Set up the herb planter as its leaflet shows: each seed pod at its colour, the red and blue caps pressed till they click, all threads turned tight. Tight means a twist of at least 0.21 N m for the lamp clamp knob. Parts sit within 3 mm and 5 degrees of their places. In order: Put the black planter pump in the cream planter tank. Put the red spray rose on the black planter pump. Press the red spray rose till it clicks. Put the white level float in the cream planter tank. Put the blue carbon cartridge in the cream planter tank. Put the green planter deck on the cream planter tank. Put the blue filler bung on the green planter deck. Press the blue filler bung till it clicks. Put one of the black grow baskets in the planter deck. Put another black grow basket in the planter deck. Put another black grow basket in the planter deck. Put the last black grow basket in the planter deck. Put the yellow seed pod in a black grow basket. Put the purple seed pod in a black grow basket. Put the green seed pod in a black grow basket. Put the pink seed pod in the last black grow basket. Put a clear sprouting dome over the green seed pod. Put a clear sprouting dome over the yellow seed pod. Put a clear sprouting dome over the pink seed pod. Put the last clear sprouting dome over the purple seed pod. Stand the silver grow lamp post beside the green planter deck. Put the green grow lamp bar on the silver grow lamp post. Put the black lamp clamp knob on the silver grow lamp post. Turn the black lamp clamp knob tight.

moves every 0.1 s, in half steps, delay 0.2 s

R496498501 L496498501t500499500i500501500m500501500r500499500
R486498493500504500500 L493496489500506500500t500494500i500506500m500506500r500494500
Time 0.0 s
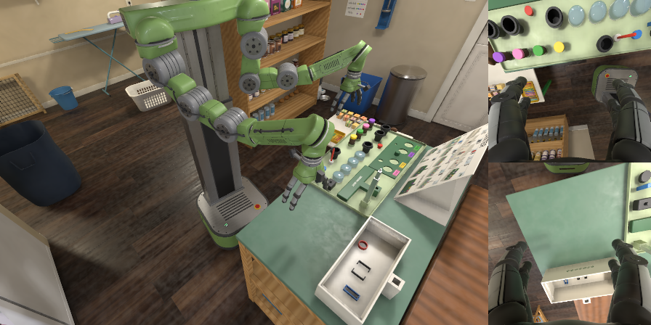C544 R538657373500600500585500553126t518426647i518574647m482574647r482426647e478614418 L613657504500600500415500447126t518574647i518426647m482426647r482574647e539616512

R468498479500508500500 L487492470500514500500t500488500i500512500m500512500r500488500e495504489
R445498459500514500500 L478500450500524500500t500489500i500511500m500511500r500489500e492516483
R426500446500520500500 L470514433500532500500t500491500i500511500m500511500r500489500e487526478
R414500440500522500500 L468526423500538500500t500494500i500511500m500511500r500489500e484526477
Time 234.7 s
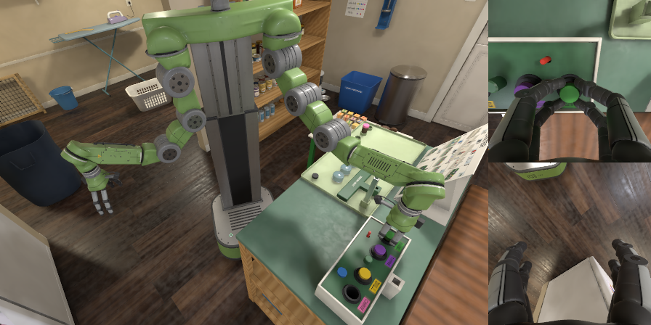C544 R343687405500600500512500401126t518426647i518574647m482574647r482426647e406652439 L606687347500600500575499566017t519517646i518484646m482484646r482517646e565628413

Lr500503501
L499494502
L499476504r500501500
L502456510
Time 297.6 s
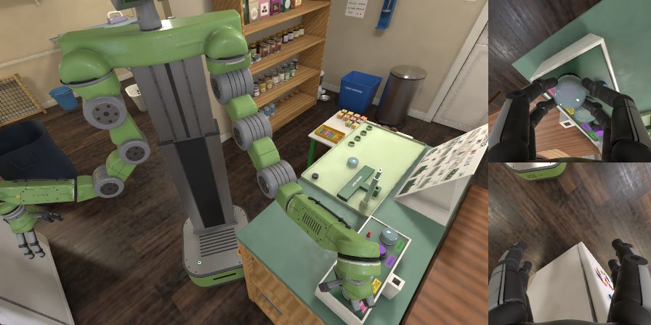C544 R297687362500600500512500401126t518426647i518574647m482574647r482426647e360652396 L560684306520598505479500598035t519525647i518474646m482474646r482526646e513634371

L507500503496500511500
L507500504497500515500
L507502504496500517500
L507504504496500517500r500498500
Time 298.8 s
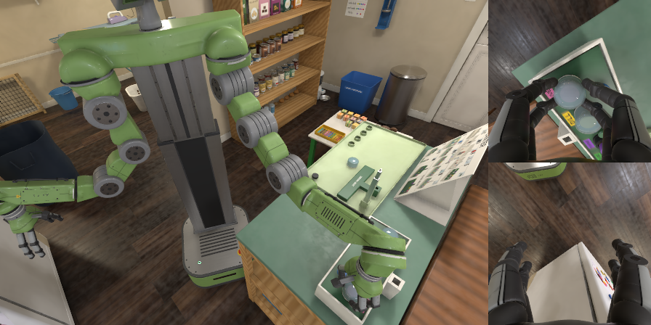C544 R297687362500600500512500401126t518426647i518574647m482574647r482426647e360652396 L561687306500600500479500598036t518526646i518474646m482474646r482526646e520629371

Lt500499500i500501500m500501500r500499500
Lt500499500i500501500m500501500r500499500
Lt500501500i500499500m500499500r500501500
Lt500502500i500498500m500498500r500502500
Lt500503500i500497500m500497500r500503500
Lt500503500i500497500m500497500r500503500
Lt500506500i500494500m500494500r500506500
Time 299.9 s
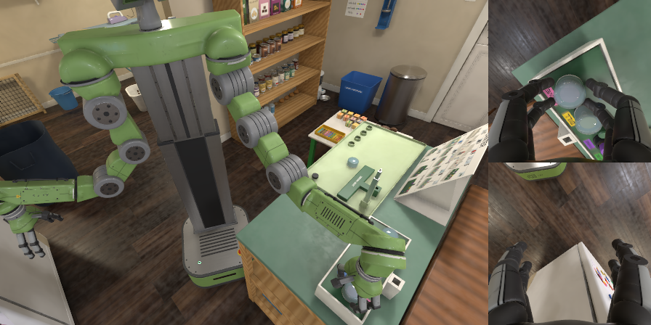C544 R297687362500600500512500401126t518426647i518574647m482574647r482426647e360652396 L561687306500600500479500598052t518534646i518466647m482466646r482534647e520629371

Li500499500
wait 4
L500478502
L501454506
L508440527
L514442552500502500500
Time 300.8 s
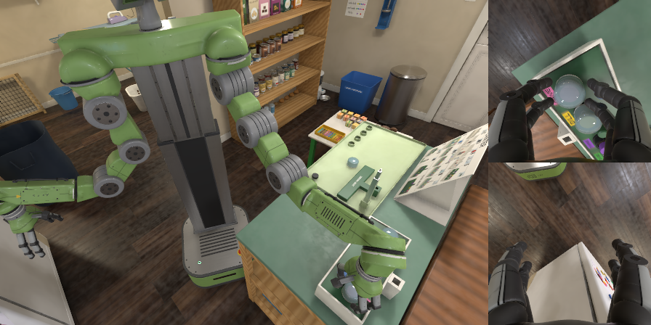C544 R297687362500600500512500401126t518426647i518574647m482574647r482426647e360652396 L561682306500600500479500598052t518534646i518466647m482466646r482534647e520629371

L522460577
L529486596500504502500
L531504604502504501500
L533510603
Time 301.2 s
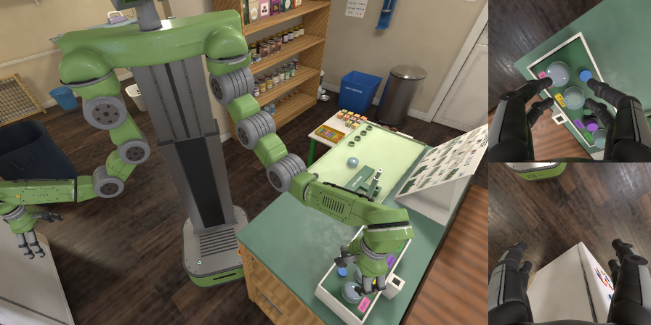C544 R297687362500600500512500401126t518426647i518574647m482574647r482426647e360652396 L565674318500600499481501598052t518534646i518466647m482466646r482534647e521636380

L533510603502502501500
L531510604502504501500
L531512604502504500500
L531512606502504500500
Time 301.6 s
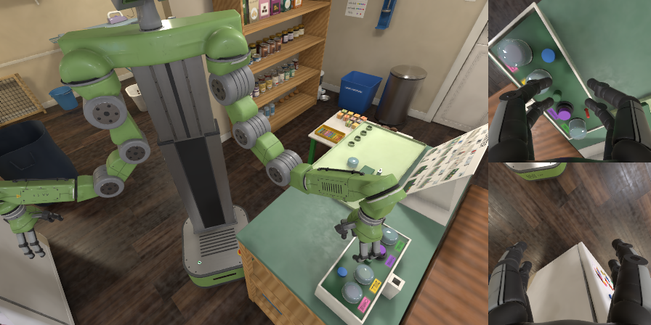C544 R297687362500600500512500401126t518426647i518574647m482574647r482426647e360652396 L572676342500600499483501599052t518534646i518466647m482466646r482534647e521641393

L531510606
L531510604502502501500
L533512603502504501500
L533512603
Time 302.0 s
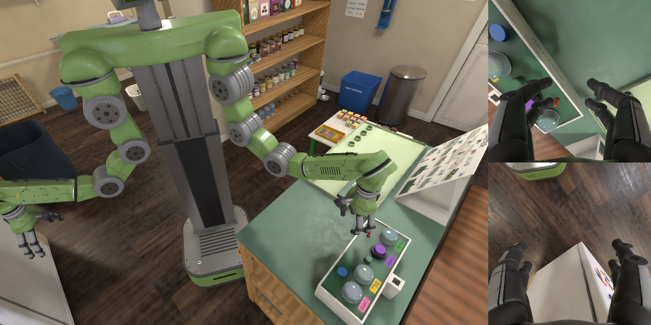C544 R297687363500600500512500401126t518426647i518574647m482574647r482426647e360652396 L578678362500600499485501599052t518534646i518466647m482466646r482534647e520644406

L531510604502504500500
L530510602
L530510602502502500500
L532510601502502500500
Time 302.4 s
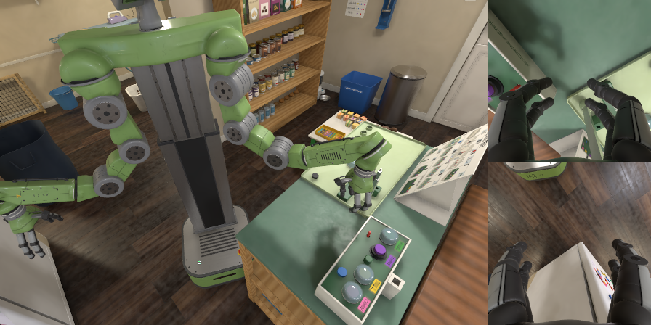C544 R297687362500600500512500401126t518426647i518574647m482574647r482426647e360652396 L585680384500600499488501599052t518534646i518466647m482466646r482534647e520645415

L532510601502504500500
L534510601
L536510600502502500500
L540510599502502500500
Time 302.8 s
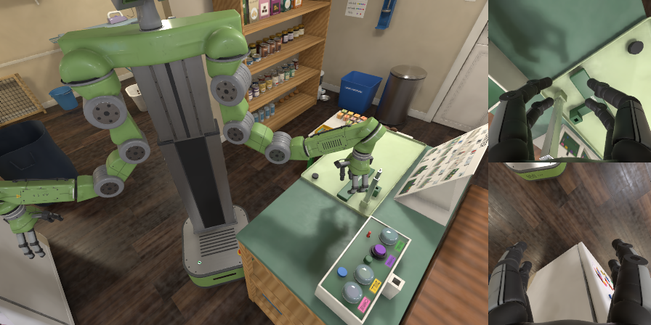C544 R297687362500600500512500401126t518426647i518574647m482574647r482426647e360652396 L593683409500600499491501600052t518534646i518466647m482466646r482534647e522646423

L541508597501504498500
L543508597
L547508594500504500500
L549510593
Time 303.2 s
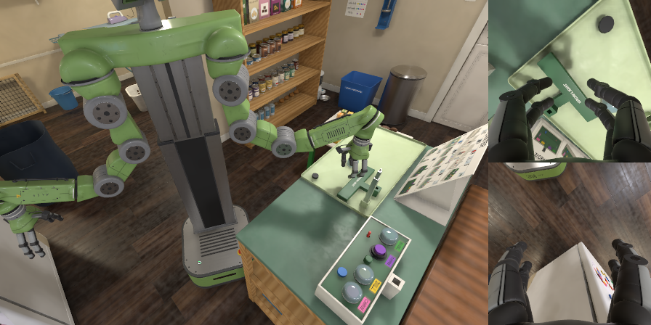C544 R297687363500600500512500401126t518426647i518574647m482574647r482426647e360652396 L602685430500600500493500600052t518534646i518466647m482466646r482534647e529644431

L552510590501502498500
L555514586501502498500
L548530571501504498500
L535544553
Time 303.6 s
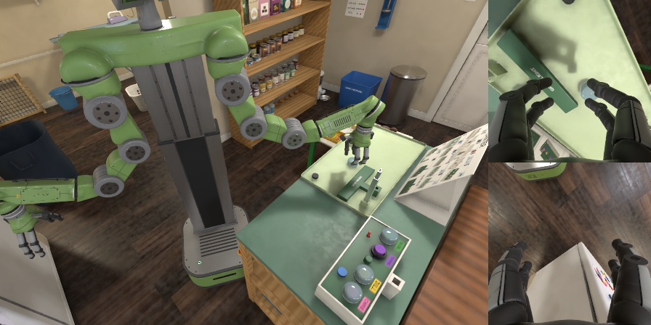C544 R297687363500600500512500401126t518426647i518574647m482574647r482426647e360652396 L612687447499600499495500600052t518534646i518466647m482466646r482534647e539639439

L519546528
L506536509
L500520498
hold
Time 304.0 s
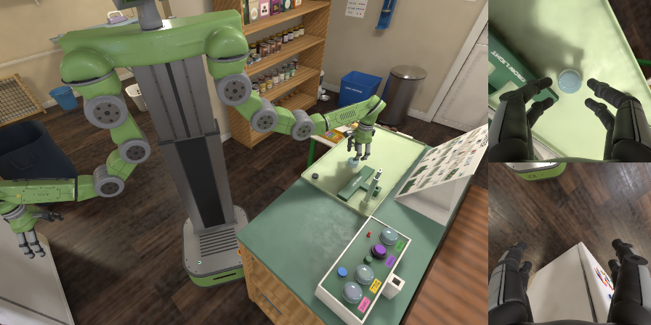C544 R297687363500600500512500401126t518426647i518574647m482574647r482426647e360652396 L619697458499600500496500600052t518534646i518466647m482466646r482534647e544637443

hold
hold
hold
hold
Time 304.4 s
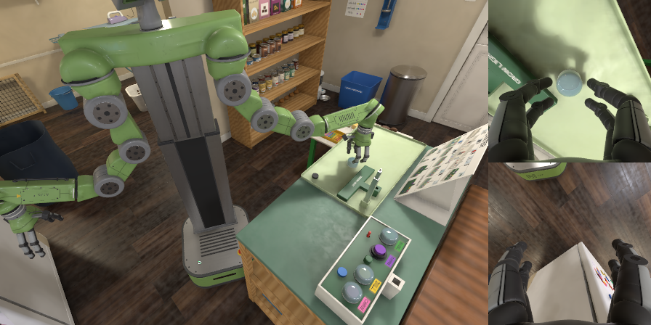C544 R297687363500600500512500401126t518426647i518574647m482574647r482426647e360652396 L619698457500600500496500600052t518534646i518466647m482466646r482534647e543638443

hold
hold
hold
L498498499
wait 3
L498508500
